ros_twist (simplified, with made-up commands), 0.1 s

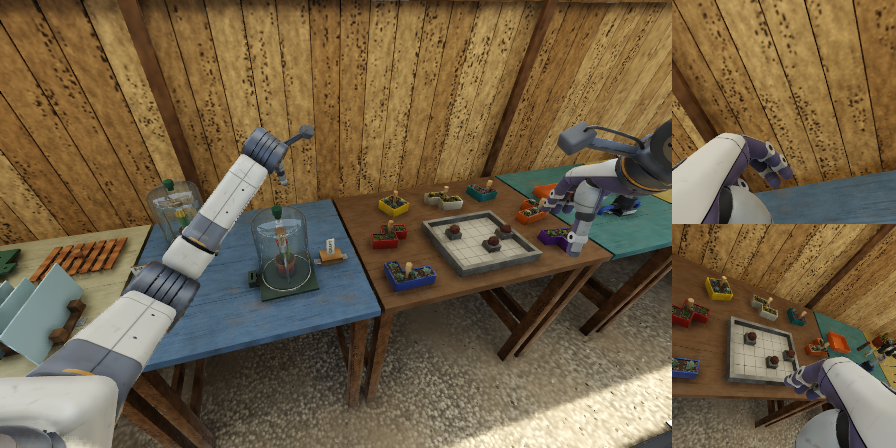R 582 -229 384, 0 0 -100, 100 0 0, 96, tips 15 -12 123, 21 106 124, 4 106 125, -13 107 122, -28 104 102. L 741 381 307, 44 1 -90, -60 -74 -30, 52, tips 15 -13 124, 24 -81 126, 6 -80 125, -10 -40 66, -22 -39 59. Base. Camera 133 25 664, 75 23 -61, 29 -96 0

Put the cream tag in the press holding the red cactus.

right_twist: {linear: {x: 0.000, y: 0.000, z: 0.000}, angular: {x: 0.00, y: 0.00, z: 0.00}}
right_gripper: {position: 0.096}
right_thumb: {thumb_x: 0.000, thumb_y: 0.000, thumb_z: 0.000}
right_index: {index_x: 0.000, index_y: 0.000, index_z: 0.000}
right_middle: {middle_x: 0.000, middle_y: 0.000, middle_z: 0.000}
right_ring: {ring_x: 0.000, ring_y: 0.000, ring_z: 0.000}
right_little: {little_x: 0.000, little_y: 0.000, little_z: 0.000}
left_twist: {linear: {x: 0.038, y: -0.173, z: -0.106}, angular: {x: 0.18, y: 0.42, z: -0.34}}
left_gripper: {position: 0.052}
left_thumb: {thumb_x: 0.000, thumb_y: 0.000, thumb_z: 0.000}
left_index: {index_x: 0.000, index_y: 0.000, index_z: 0.000}
left_middle: {middle_x: 0.000, middle_y: 0.000, middle_z: 0.000}
left_ring: {ring_x: 0.000, ring_y: 0.000, ring_z: 0.000}
left_little: {little_x: 0.000, little_y: 0.000, little_z: 0.000}
cmd_vel: {linear: {x: 0.000, y: 0.000}, angular: {z: 0.00}}
